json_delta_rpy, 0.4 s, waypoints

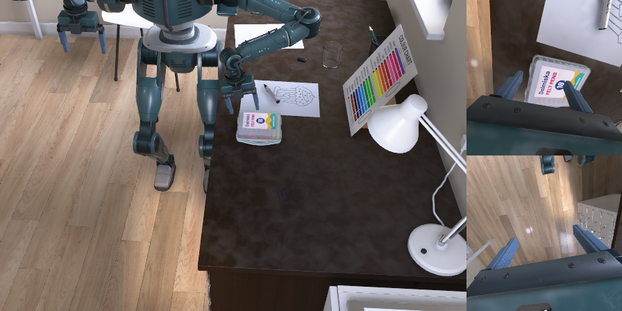R 400 -221 1065, -1 -1 -100, 0 100 -1, 110. L 367 289 821, -1 23 -97, -3 97 23, 82. Base. Camera 1757 321 1937, -72 -4 -70, -6 100 1

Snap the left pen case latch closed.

{"right": {"position": {"x": -0.1, "y": -0.4, "z": -1.3}, "rotation": {"roll": 0.4, "pitch": -0.4, "yaw": 0.0}}, "left": {"position": {"x": 1.4, "y": -30.5, "z": 73.2}, "rotation": {"roll": -9.6, "pitch": -0.2, "yaw": -0.1}}, "base": {"forward": 0.2, "left": -0.1, "turn_left": 0.0}}
